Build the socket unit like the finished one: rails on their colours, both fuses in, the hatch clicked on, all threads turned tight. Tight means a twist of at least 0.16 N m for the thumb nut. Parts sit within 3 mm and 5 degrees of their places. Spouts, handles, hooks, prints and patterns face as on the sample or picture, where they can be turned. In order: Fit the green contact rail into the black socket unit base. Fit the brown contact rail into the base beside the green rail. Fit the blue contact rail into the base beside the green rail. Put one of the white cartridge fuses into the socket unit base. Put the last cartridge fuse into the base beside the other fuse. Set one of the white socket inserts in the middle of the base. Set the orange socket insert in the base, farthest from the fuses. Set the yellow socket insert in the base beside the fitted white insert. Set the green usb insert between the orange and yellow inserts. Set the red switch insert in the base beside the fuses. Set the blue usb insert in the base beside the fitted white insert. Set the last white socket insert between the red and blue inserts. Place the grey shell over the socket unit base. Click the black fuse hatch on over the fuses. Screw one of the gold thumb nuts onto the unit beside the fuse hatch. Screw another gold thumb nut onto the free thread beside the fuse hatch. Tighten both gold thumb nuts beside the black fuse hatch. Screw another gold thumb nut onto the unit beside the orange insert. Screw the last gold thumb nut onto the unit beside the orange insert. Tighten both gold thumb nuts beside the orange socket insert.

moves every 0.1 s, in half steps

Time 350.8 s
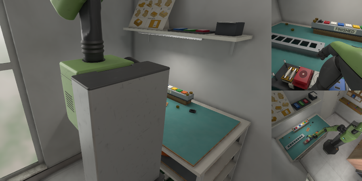C523 R482642555469587538576498565096t515488623i524606624m506607625r490540566e523614463

B549500499
R498502502 B556500499
B561500499
B564500499
B564500498
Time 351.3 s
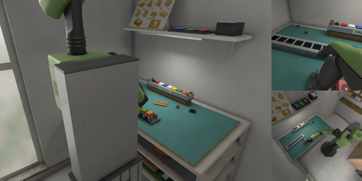C523 R463643580470588537576499565096t515488623i524606624m506607625r490540566e504614487

B561500498
B556500499
B550500499
B540500499
B530500499
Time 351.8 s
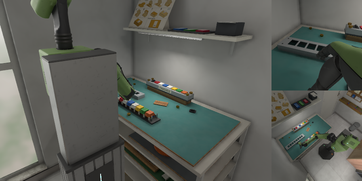C523 R445643603470588537576499565096t515488623i524606624m506607625r490540566e486614510

B519500500
hold
hold
R504496497500500500500t500501500i500498501m500498500 B500500500
R509492506497498492500t500503501i500496502
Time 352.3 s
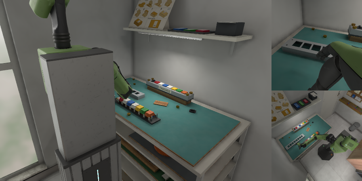C523 R443642606470588537576498565096t515488623i524605624m506606625r490540566e483614514

R518490519493498485500t500512503i500492502m500492501r500500499
R527492524488498480500t500505501i500499500m500498500r500500501
R537492524484498477500t500499500m500499500
R546494528477500476500t500495499r500500501
R553498533473502476500i500501500
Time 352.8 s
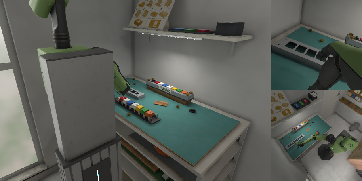C523 R451641612487596524574493567096t515492624i524602625m506602625r490540566e478610521

R566504541474504480500
R579508544477506484500
R583510544480504489500
R576514537482502493500
R554520527489498496500
